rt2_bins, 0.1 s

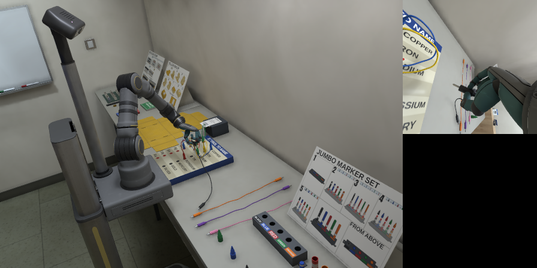R 380 134 168, -16 -45 -88, 81 -57 14, 2, tips 15 28 90, 16 48 92, 6 38 53. Base. Camera -106 -1302 981, 31 84 -45, 90 -41 -14

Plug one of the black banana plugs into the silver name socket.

0 110 141 126 117 135 153 255 128 128 128 128 128 128 128 128 128 128 128 128
